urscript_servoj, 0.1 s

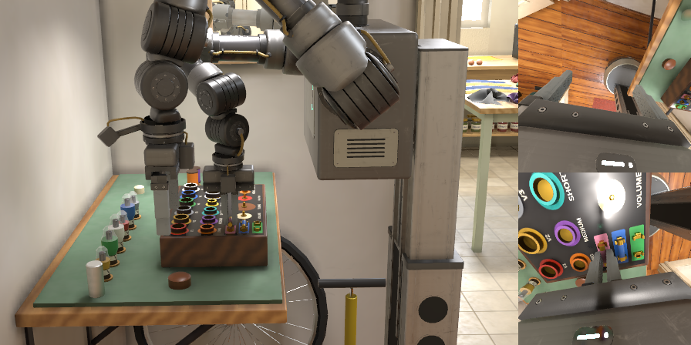R joints 96 -2 -111 132 -70 -9 -49, 306 -52 108, -1 0 -100, -100 1 1, 9. L joints 141 -14 137 134 37 18 162, 388 358 273, 0 0 -100, 0 -100 0, 110. Torso joints 803. Base. Camera 247 1381 644, 0 -96 -29, -100 1 -2
servoj([1.6755, -0.0286, -1.9379, 2.3050, -1.2172, -0.1604, -0.8497]) # right
rq_move(235) # right
servoj([2.4559, -0.2364, 2.3850, 2.3326, 0.6388, 0.3178, 2.8296]) # left
rq_move(0) # left
set_torso([0.803])
set_base([0.000, 0.000, 0.0000])

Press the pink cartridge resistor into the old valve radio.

servoj([1.6575, -0.0288, -1.9503, 2.2924, -1.2169, -0.1775, -0.8627]) # right
rq_move(255) # right
servoj([2.4554, -0.2368, 2.3855, 2.3314, 0.6388, 0.3184, 2.8310]) # left
set_base([0.000, 0.000, -0.0005])
